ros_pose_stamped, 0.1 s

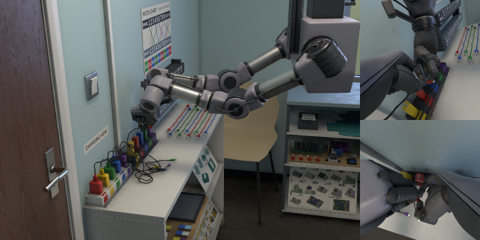R 661 -69 134, -38 70 -60, 71 -20 -68, 0, tips 16 36 108, 22 58 110, 5 45 64, -12 42 57, -28 39 53. L 677 -56 154, -1 -31 -95, -57 78 -25, 0, tips 21 -44 122, 21 -49 119, 5 -35 76, -11 -33 67, -26 -32 61. Base. Camera 426 1647 785, 6 -94 -34, -100 -6 -3
right_pose: {position: {x: 0.6610, y: -0.0687, z: 0.1339}, orientation: {x: -0.774, y: -0.450, z: -0.012, w: 0.446}}
right_gripper: {position: 0.0000}
right_thumb: {thumb_x: 0.0157, thumb_y: 0.0363, thumb_z: 0.1077}
right_index: {index_x: 0.0218, index_y: 0.0579, index_z: 0.1105}
right_middle: {middle_x: 0.0050, middle_y: 0.0445, middle_z: 0.0645}
right_ring: {ring_x: -0.0116, ring_y: 0.0418, ring_z: 0.0575}
right_little: {little_x: -0.0275, little_y: 0.0393, little_z: 0.0525}
left_pose: {position: {x: 0.6770, y: -0.0562, z: 0.1541}, orientation: {x: 0.295, y: -0.943, z: 0.146, w: 0.049}}
left_gripper: {position: 0.0000}
left_thumb: {thumb_x: 0.0213, thumb_y: -0.0436, thumb_z: 0.1224}
left_index: {index_x: 0.0208, index_y: -0.0494, index_z: 0.1190}
left_middle: {middle_x: 0.0050, middle_y: -0.0346, middle_z: 0.0759}
left_ring: {ring_x: -0.0106, ring_y: -0.0328, ring_z: 0.0675}
left_little: {little_x: -0.0259, little_y: -0.0322, little_z: 0.0606}
base: {forward: 0.0000, left: 0.0000, turn_left: 0.000}

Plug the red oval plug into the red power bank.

right_pose: {position: {x: 0.6608, y: -0.0680, z: 0.1342}, orientation: {x: -0.774, y: -0.450, z: -0.012, w: 0.445}}
right_gripper: {position: 0.0008}
right_thumb: {thumb_x: 0.0157, thumb_y: 0.0350, thumb_z: 0.1076}
right_index: {index_x: 0.0217, index_y: 0.0576, index_z: 0.1094}
right_middle: {middle_x: 0.0050, middle_y: 0.0446, middle_z: 0.0644}
right_ring: {ring_x: -0.0115, ring_y: 0.0414, ring_z: 0.0577}
right_little: {little_x: -0.0271, little_y: 0.0385, little_z: 0.0533}
left_pose: {position: {x: 0.6771, y: -0.0565, z: 0.1535}, orientation: {x: 0.295, y: -0.943, z: 0.146, w: 0.049}}
left_thumb: {thumb_x: 0.0235, thumb_y: -0.0591, thumb_z: 0.1132}
left_index: {index_x: 0.0196, index_y: -0.0333, index_z: 0.1084}
left_middle: {middle_x: 0.0050, middle_y: -0.0347, middle_z: 0.0760}
left_ring: {ring_x: -0.0110, ring_y: -0.0327, ring_z: 0.0675}
left_little: {little_x: -0.0258, little_y: -0.0328, little_z: 0.0603}
base: {forward: -0.0001, left: -0.0001, turn_left: 0.000}
